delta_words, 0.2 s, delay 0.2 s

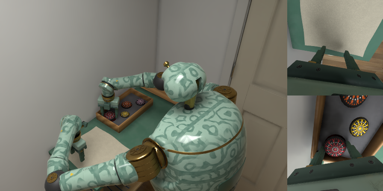R -174 1108 1183, 0 100 0, 99 0 -16, 67. L -299 1086 879, 0 100 0, 76 0 -65, 60. Base. Camera 1944, 1 63 77, 100 -1 0

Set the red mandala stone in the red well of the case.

R down 8 near 1 tipaway 0 open 15 L right 0 B500500500
